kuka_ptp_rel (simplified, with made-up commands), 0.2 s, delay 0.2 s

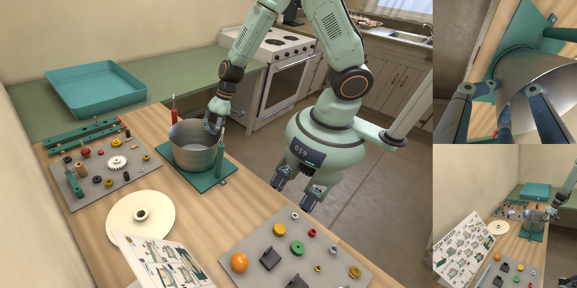R joints 50 32 123 65 21 -111, 330 -312 109, 32 1 -95, 95 0 32, 4, tips 0 -15 144, 10 2 148, -4 3 145. Torso joints 306. Base. Camera 838 217 661, -55 -53 -64, -74 67 7

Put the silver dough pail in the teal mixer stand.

PTP_REL {A1 1.51, A2 -5.85, A3 0.49, A4 -9.72, A5 3.87, A6 9.24}
GRIP(35.8)
SET_thumb({thumb_x 0.0, thumb_y 3.9, thumb_z 0.6})
SET_middle({middle_x -2.8, middle_y 0.6, middle_z 0.3})
